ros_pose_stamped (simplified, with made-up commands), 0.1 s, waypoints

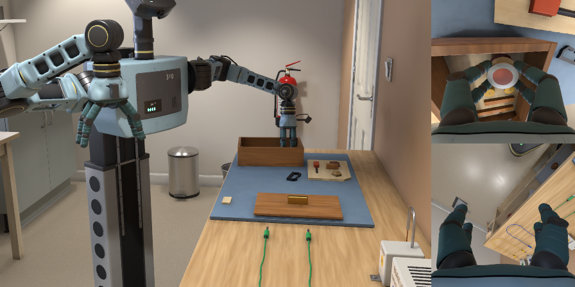R 364 -404 1134, 0 0 -100, 36 93 0, 112, tips 19 -66 131, 19 66 131, -19 66 131, -19 -66 131. L 272 533 886, 12 -16 -98, 56 -80 20, 32, tips 19 24 130, 19 -25 130, -19 -26 130, -19 25 130. Base. Camera 1220 -1093 1393, -61 75 -25, 78 63 -1
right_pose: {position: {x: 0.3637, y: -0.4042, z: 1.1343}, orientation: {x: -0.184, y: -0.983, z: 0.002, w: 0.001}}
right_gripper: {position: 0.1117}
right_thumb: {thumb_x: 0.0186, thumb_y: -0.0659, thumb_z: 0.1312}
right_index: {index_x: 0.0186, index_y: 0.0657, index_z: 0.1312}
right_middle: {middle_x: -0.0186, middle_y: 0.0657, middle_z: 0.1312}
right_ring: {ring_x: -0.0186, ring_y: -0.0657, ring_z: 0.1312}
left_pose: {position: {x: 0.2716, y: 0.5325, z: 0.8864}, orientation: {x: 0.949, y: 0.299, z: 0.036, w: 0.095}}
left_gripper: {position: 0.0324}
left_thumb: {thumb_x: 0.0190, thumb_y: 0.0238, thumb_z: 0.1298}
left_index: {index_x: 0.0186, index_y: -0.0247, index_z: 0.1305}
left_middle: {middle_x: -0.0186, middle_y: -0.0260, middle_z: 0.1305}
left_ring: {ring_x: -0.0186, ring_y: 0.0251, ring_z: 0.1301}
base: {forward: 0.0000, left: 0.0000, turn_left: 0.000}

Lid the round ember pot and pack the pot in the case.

right_pose: {position: {x: 0.3639, y: -0.4052, z: 1.1339}, orientation: {x: -0.177, y: -0.984, z: -0.002, w: 0.002}}
left_pose: {position: {x: 0.2720, y: 0.5318, z: 0.8770}, orientation: {x: 0.949, y: 0.299, z: 0.036, w: 0.095}}
left_gripper: {position: 0.0183}
left_thumb: {thumb_x: 0.0180, thumb_y: 0.0011, thumb_z: 0.1210}
left_index: {index_x: 0.0186, index_y: 0.0112, index_z: 0.1127}
left_middle: {middle_x: -0.0186, middle_y: 0.0109, middle_z: 0.1135}
left_ring: {ring_x: -0.0186, ring_y: -0.0105, ring_z: 0.1134}
base: {forward: -0.0001, left: 0.0001, turn_left: 0.000}
